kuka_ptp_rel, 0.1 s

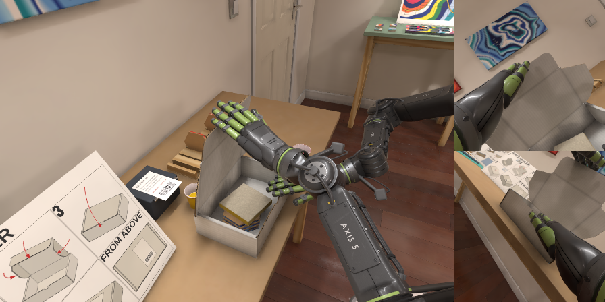R joints 46 35 -78 120 -8 -61 71, 473 -11 5, 45 20 -87, 80 35 49, 31, tips 56 104 74, 27 147 92, 4 154 102, -18 145 97, -40 123 85. L joints 65 38 -61 105 19 -34 52, 616 40 222, 64 -40 -66, -55 35 -75, 30, tips 55 -104 74, 26 -143 96, 5 -154 102, -17 -144 98, -40 -124 84. Torso joints 390. Base. Camera 473 565 614, 26 -76 -60, -96 -29 -5

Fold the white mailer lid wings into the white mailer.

R: GRIP(28.5)
R: SET_index({index_x 0.0, index_y -1.0, index_z 1.1})
L: PTP_REL {A1 -1.19, A2 0.38, A3 0.45, A4 1.36, A5 -1.07, A6 -0.52, A7 0.48}
L: GRIP(29.7)
L: SET_ring({ring_x -1.0, ring_y -3.4, ring_z -4.5})
